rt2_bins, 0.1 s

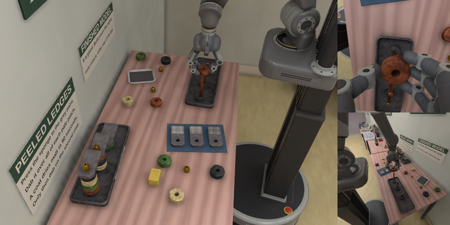R 388 108 199, 0 1 -100, 99 15 0, 49, tips 0 -34 176, 30 25 177, 0 38 179, -30 25 177. Base. Camera 183 1253 1027, 22 -69 -69, -95 -32 2

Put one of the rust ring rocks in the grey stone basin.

0 129 126 124 128 128 128 198 128 128 128 128 128 128 128 128 128 128 128 128 128 128 128
